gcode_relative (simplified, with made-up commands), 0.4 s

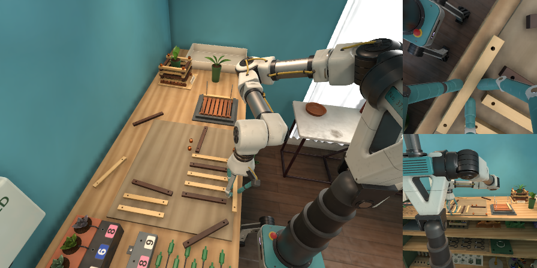R 364 -11 23, 0 0 -100, 100 -3 0, 21, tips 0 -17 200, 15 9 200, -15 9 200. Base. Camera 461 407 721, 5 -70 -71, -99 -10 3

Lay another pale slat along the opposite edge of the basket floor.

G91 G1 X1.8 Y-6.0 Z29.0 A0.0 B0.1 C2.2 S2.7
M100 (thumb) 0.0 4.5 -1.1
M100 (index) -5.3 -3.2 -2.0
M100 (middle) 5.6 -3.1 -2.1
